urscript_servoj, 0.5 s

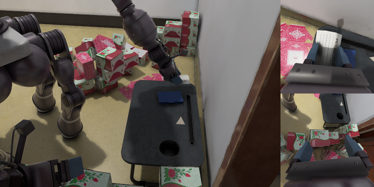R joints 57 32 -23 89 -105 73 -113, 625 -69 483, -19 72 -66, 72 56 40, 94. L joints 26 40 -3 56 -14 -17 -93, 448 629 273, 42 42 -81, 71 -71 0, 50. Torso joints 19. Camera 959 -142 950, -54 54 -65, 71 70 -1
servoj([0.9998, 0.5665, -0.4009, 1.5476, -1.8267, 1.2727, -1.9688]) # right
rq_move(0) # right
servoj([0.4563, 0.6951, -0.0495, 0.9813, -0.2490, -0.2980, -1.6161]) # left
rq_move(120) # left
set_torso([0.019])

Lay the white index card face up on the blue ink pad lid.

servoj([1.0005, 0.5675, -0.4004, 1.5508, -1.8273, 1.2733, -1.9667]) # right
servoj([0.4597, 0.6198, -0.0348, 1.1564, -0.2690, -0.5021, -1.6418]) # left
rq_move(121) # left
